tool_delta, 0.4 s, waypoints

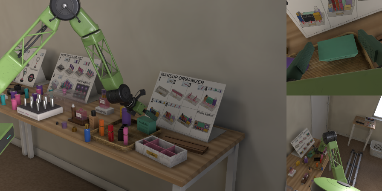R 21 652 1696, 57 64 51, 67 -1 -74, 104. Base. Camera 745, 0 31 95, 100 0 0

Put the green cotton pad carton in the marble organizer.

R481500516 B500500500
